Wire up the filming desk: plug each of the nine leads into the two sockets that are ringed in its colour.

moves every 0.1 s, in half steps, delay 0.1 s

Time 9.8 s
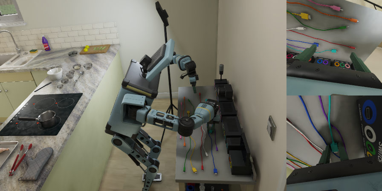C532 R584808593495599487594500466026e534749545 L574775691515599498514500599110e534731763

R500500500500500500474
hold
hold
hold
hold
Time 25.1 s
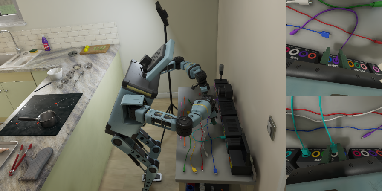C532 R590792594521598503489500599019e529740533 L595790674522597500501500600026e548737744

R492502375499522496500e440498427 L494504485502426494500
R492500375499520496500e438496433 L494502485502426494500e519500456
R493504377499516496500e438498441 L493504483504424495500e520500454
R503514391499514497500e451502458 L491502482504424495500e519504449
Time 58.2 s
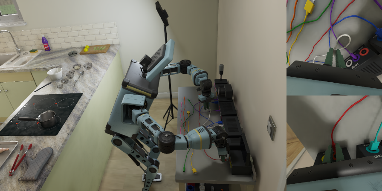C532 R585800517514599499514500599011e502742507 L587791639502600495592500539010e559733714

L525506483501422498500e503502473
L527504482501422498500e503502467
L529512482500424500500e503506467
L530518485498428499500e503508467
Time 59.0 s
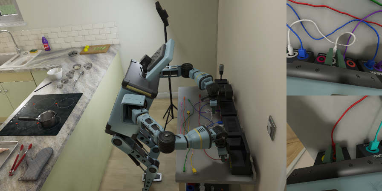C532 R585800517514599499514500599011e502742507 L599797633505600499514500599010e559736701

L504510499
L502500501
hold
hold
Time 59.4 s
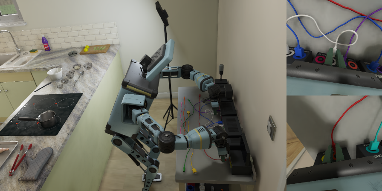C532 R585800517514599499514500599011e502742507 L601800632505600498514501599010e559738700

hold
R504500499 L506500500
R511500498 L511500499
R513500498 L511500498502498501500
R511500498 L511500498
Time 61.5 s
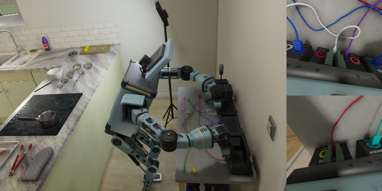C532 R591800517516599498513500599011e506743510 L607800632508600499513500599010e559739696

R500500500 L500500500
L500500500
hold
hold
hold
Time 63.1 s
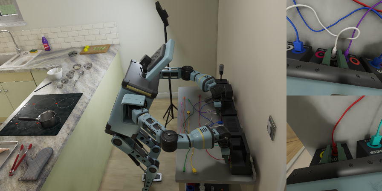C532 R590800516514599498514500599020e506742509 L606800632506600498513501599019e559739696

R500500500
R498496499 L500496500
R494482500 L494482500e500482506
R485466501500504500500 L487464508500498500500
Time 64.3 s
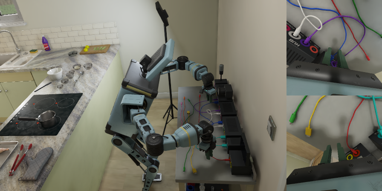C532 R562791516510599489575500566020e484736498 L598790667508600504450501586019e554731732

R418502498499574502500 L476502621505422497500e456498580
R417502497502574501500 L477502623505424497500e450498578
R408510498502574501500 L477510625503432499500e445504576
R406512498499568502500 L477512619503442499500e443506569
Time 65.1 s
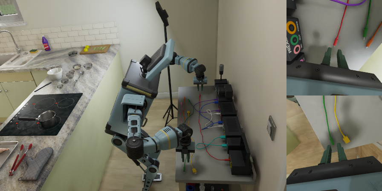C532 R527794516497599487597500478020e457734494 L589793715502599513401501514019e534732763

hold
hold
hold
hold
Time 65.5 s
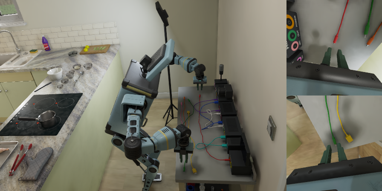C532 R525794516497599487597500477020e456734494 L589793716502599514401500513019e533732763

hold
hold
R502500501 L501500498
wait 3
L499518489500506500500
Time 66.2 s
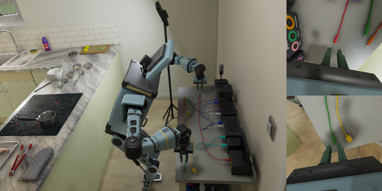C532 R526794516497599487597500477020e456734494 L589793716502599514401500513019e533732763

L496538480500510500500
L495552477500512500500
L496556482498510499500
L497548491500506500500
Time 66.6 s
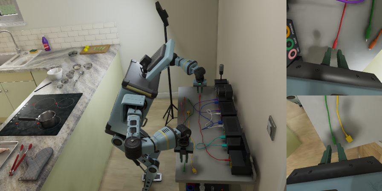C532 R526794516497599487597500477020e456734494 L589800713503599514402500519019e535735762

L499534497
L501518498
hold
hold
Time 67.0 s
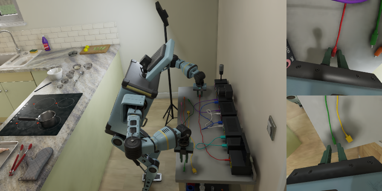C532 R526794516497599487597500477020e456734494 L588808711503599514402500521019e536738761

L499498502500500500480
hold
L500500500
hold
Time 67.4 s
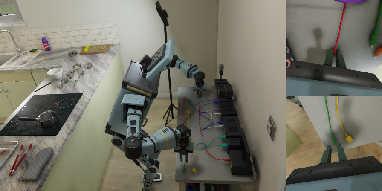C532 R526794516497599487597500477020e456734494 L588808711503599514402500521011e536738761

hold
hold
L500480500
L501458498500502500500e496480505
L501434490500512500500e499468502
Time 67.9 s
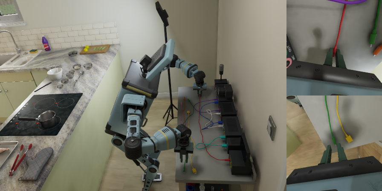C532 R526794516497599487597500477020e456734494 L588805711503599514402500522010e536737761

L503420478500524500500e506466494
L506438445500534500500e523476476
L508468412500540500500e541486455
L512488390500548500500e553494436
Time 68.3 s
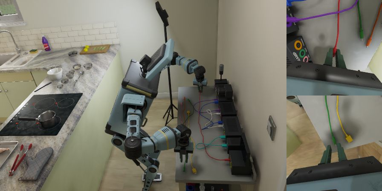C532 R525794516497599487597500477020e456734494 L589792703506599513409501541010e537731759

L512496382500554500500e554496427
L511502379500560500500e553502419
L511502379498562499500e547502417
L511504379497564501500e541502415
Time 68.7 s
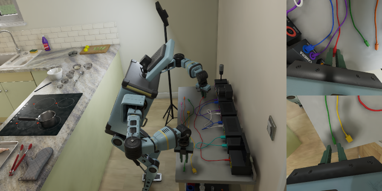C532 R526794516497599487597500477020e456734494 L591791677511599509433500575010e549730743

L510502381500562500500e536504411
L510500381500560500500e531504409
L509502379498560499500e526504405
L511502379498554499500e519502401
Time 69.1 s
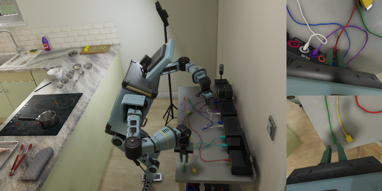C532 R526794516497599487597500477020e456734494 L593791651513599504474500597010e557731724

L512502382498548499500e513506399
L518516396498540499500e507514405
L526534418501532498500
L529536453499518497500
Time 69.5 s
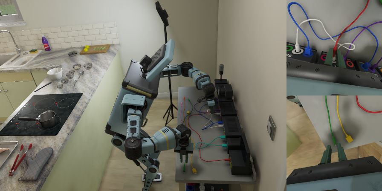C532 R526794516497599487597500477020e456734494 L596794627514599498508500600010e560733702

L525534483
L517520499
L506508502500500500500
hold
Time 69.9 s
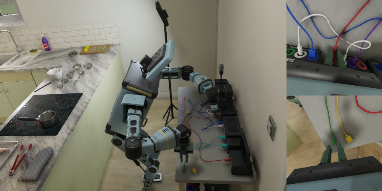C532 R526794516497599487597500477020e456734494 L600799623514599497513501599010e559737694

hold
hold
R497520495500498500500 L504500499
R495540490498496499500 L509502499
R495552490498496499500 L511502498
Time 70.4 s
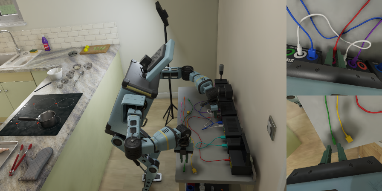C532 R525795515497599487597500477020e456734494 L601800623514599497513501599010e559737693

R498554493500496500500 L513500500
R499546497 L511500499
R498532499 L511500499
R498516499 L511500498
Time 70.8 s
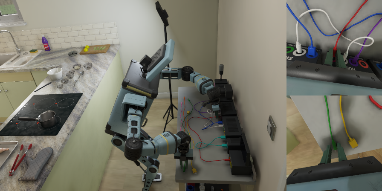C532 R525806514497599486598500480020e456736494 L603800622514599497513501599010e559738692

R500504500500500500480 L515500499
L522500497
L530500498499500496500
L530502498500500494500
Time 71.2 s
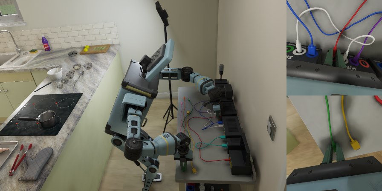C532 R524808514497599486598500480011e456736494 L604800622513599498513501599010e558738690

L530502498499500491500
L530504498497500491500
L531504496498500489500
L531504496497500484500
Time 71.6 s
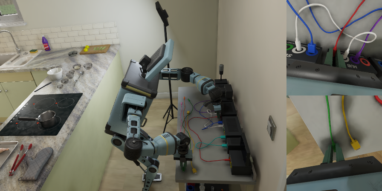C532 R524808514497599486598500480011e456736494 L605800622513599498513500599010e558738688

L528504497
L522504499497500491500
L511502499499500497500
L504500499497500501500e501492503
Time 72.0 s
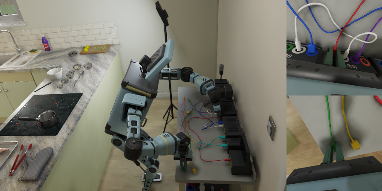C532 R524808514497599486598500480011e456736494 L605800622516599498513500599010e558738690

L500500500499500504500
L498500499
hold
hold
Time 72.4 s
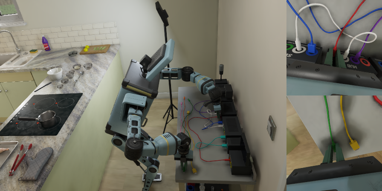C532 R525808514497599486598500480011e456736494 L605800622514599498513501599010e559737690

R500480500 L498500499500500500510
R502458501500496500500 L498500499500500500509
R513432500500488500500
R528420499500478500500 L499498502
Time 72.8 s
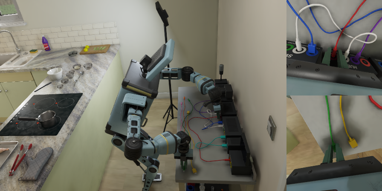C532 R525804514497599486598500481011e455735494 L605800622514599498513501599020e559737690

R563442500500470500500 L495484503
R595474505500464500500 L489466507500496500500
R610494524500456500500 L473458531500482500500
R608502549500448500500e607512519 L456460561500466500503
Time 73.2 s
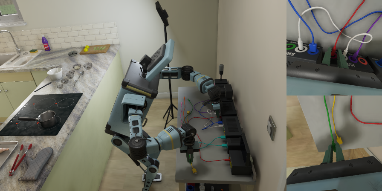C532 R537792514500599486600500502011e465736494 L604796623515599498512501599019e559735692

R598502573498444499500e605510527 L447476588500448500500
R586500590499442497500e594506529 L445492600499434502500
R576502601501438498500 L447500600501426503500
R568502605502438501500 L449502595501424503500e485494582
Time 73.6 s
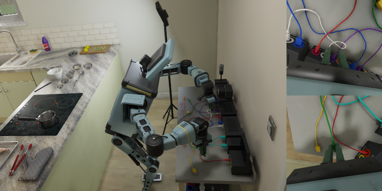C532 R559792528506599487591500542011e488738499 L594790639515599502476501597022e559731711

R560500609502440501500 L453500590500424500500e482492578
R555502613501440498500 L454502588500426500500e479496575
R552502615501442498500 L452504587501426503500e476502572
R555496613501446498500 L454496586500426500500e469498572
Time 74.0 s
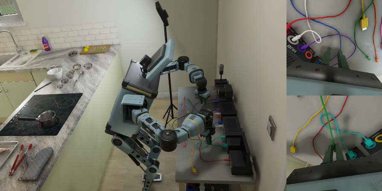C532 R573793552510599491562500579011e506740509 L583791659511599510428501570022e555730728

R553502613502450501500 L449504588499426502500e464504576
R553504611500456500500 L448506592499426502500e456504580
R554516596500462500500 L446510598502430501500
R555526575501470498500 L447510596502438501500
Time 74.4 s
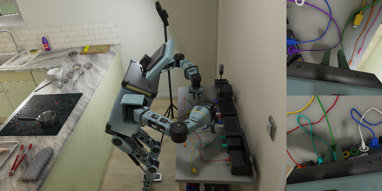C532 R585793576513599496528500596011e523740525 L573791679503599513402501521022e547731745

R544536540500484500500 L455510578499458502500
R530534512 L466508556500476500500
R516522497501500498500 L484504528
L494502511
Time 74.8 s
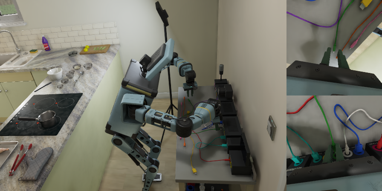C532 R594799587513599498514501599011e530743536 L563794696499599513401501487022e535732761

hold
R500500500
hold
hold
R506500500 L500518506
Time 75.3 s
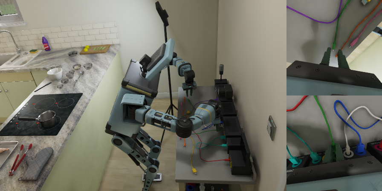C532 R595800587514599498514500599011e530744536 L563794698499599514401501487022e534732762

R513500500502500501500 L498538512499498502500
R513500498 L497552514
R511500498 L499554510
R511500498 L499546504e499514502
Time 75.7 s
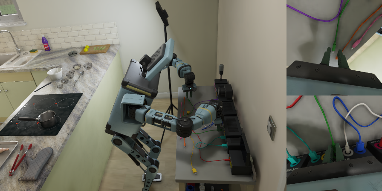C532 R597800586513599499514499599011e531744538 L562801700498599513401500486022e533735763

R516500497 L499532502e503506497
R523500495 L503516499
R529500495 L503506499500500500477
R536502493
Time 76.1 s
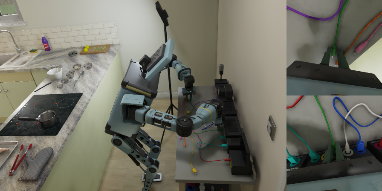C532 R597800586511599499514500599011e531744539 L562808700498599513401500486022e533738763

R542502493499500489500
R549504491
R556504491499500485500
R558504490498500480500
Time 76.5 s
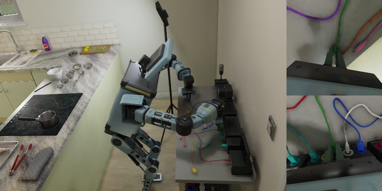C532 R597800586508600499514500599011e532744541 L561808700499599513401501486010e533738763

R511508499499500502500
R480508502501500511500
hold
hold
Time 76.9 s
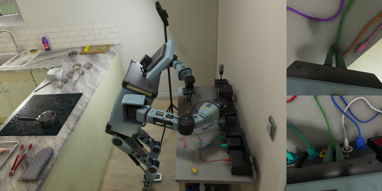C532 R601800586509600498514500599011e533744542 L563808700497599514401499486010e534737763

hold
R485510501499500502500
R480512502501500498500
R480510502500500500500
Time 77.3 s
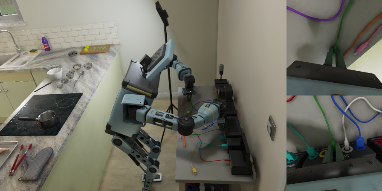C532 R600800586511599498514500599011e533744541 L563808700498599514401500486010e534737763

hold
hold
hold
R492496499501500496500
